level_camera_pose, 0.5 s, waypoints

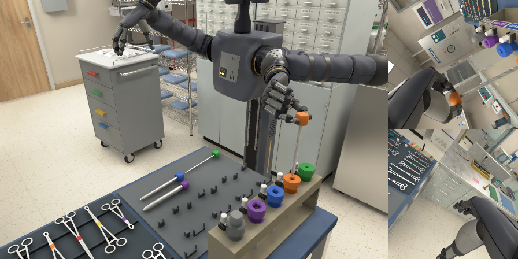R -203 196 977, 0 100 0, -83 0 -56, 96, tips 15 -12 123, 21 106 124, 4 106 125, -13 107 122, -28 104 102. L 224 271 563, 51 22 -83, 85 1 52, 12, tips 15 -27 124, 15 -64 125, 7 -45 63, -10 -42 56, -22 -42 51. Base. Camera 590, -1 46 89, 100 3 0
R449549494500600500417500444096t500500500i500500500m500500500r500500500l500500500 L556568391551522417585501552012t500500500i500500500m500500500r500500500l500500500 B500500500

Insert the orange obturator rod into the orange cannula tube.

L556592391551521417585500552000t501482495i503518494l501501500
